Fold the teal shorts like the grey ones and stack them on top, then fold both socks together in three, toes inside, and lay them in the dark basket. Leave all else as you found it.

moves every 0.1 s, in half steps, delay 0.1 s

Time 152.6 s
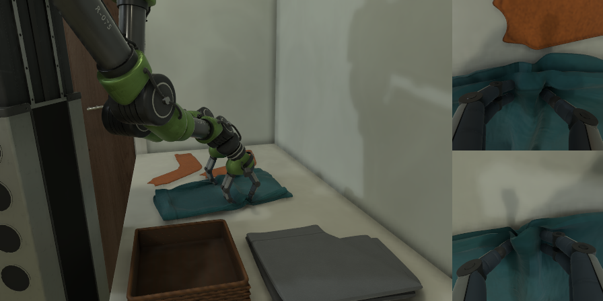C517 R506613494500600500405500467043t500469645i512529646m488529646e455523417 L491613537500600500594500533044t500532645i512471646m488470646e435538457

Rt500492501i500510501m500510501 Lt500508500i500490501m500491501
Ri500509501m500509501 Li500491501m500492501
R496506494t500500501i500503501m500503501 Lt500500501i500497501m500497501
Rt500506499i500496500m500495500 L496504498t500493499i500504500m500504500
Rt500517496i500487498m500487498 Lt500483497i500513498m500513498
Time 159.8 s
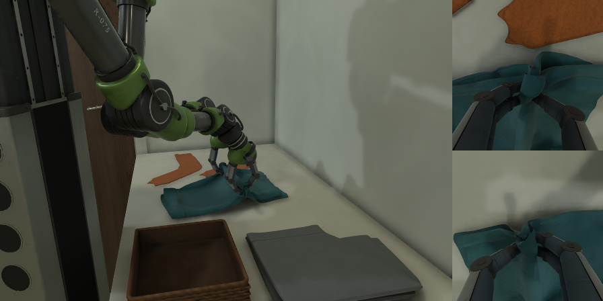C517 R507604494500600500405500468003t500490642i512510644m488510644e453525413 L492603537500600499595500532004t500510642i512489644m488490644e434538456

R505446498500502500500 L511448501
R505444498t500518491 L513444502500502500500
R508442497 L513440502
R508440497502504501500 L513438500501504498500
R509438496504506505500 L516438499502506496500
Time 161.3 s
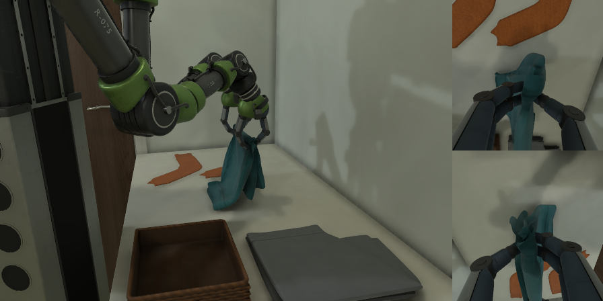C517 R513567492492599510402493482003t500490642i512510644m488510645e457526410 L505567537505600501599495516004t500510642i512489644m488490644e439540466

R502466492504506505500 L516464495502508496500
R503466495505506503500 L515468497499506497500
R503470495505506503500 L514470498499506497500
R503472495504506502500 L513474497499506497500
R501476494503504504500 L511476497
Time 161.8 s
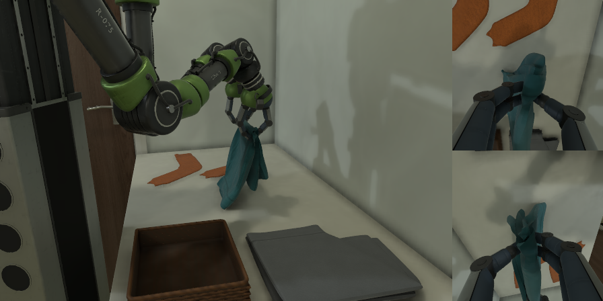C517 R514560491489598514401491487003t500490642i512510644m488510645e458525410 L509560537507600501599493511004t500510642i512489644m488490644e441541470

R501478494503504504500 L511478497501504498500
L505484498
L501490498
hold
hold
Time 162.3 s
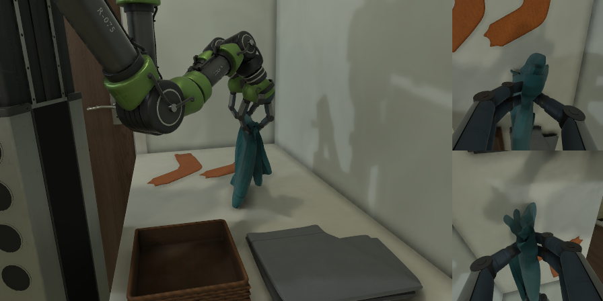C517 R515556490488598516401489490003t500490642i512510644m488510645e459525410 L511556536508600501599492508004t500510642i512489644m488490645e443541473

hold
hold
hold
hold
hold
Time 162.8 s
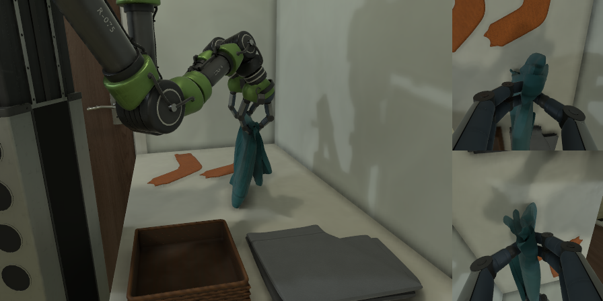C517 R515556490488598516401489490003t500490642i512510644m488510645e459525410 L511556536508600501599492508004t500510642i512489644m488490645e443541473

hold
hold
hold
hold
hold
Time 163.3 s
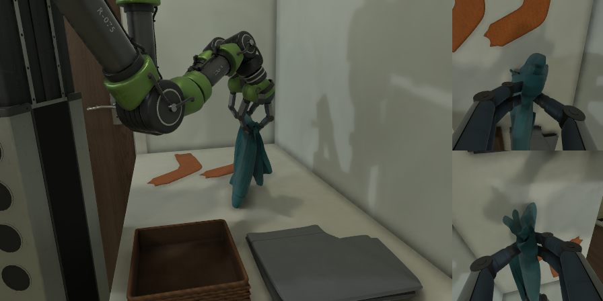C517 R515556490488598516401489490003t500490642i512510644m488510645e459525410 L511556536508600501599492508004t500510642i512489644m488490645e443541473

hold
hold
hold
hold
hold
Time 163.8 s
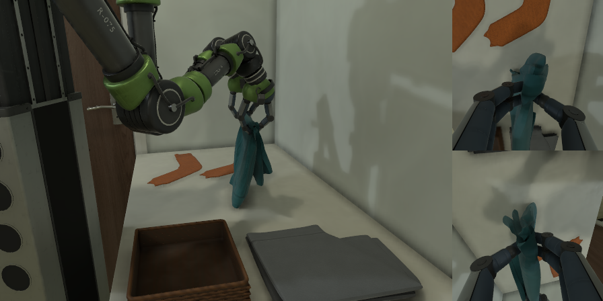C517 R515556490488598516401489490003t500490642i512510644m488510645e459525410 L511556536508600501599492508004t500510642i512489644m488490645e443541473

hold
hold
hold
hold
hold
